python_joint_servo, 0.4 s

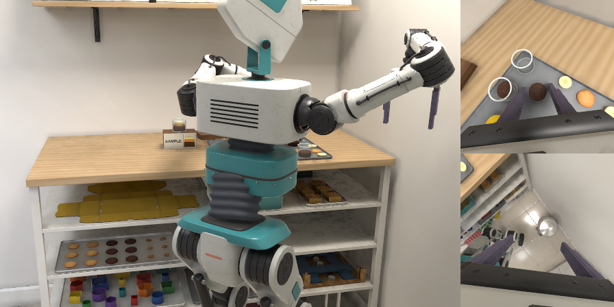R joints 2 119 19 108 125 -98 25, 340 -399 234, 0 0 -100, 0 -100 0, 128. L joints 108 26 -120 81 -96 52 57, 661 153 43, 50 -3 -87, -6 -100 0, 61. Torso joints 316. Base. Camera -1274 -777 560, 81 53 -27, 55 -84 1
right.servo_j([0.027, 2.084, 0.328, 1.879, 2.173, -1.714, 0.433])
right.gripper.move(0.128)
left.servo_j([1.877, 0.450, -2.098, 1.412, -1.673, 0.907, 0.988])
left.gripper.move(0.061)
torso.move(0.316)
base.move(0.000, 0.000, 0.000)

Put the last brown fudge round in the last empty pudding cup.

left.servo_j([1.857, 0.445, -2.104, 1.408, -1.694, 0.891, 1.002])
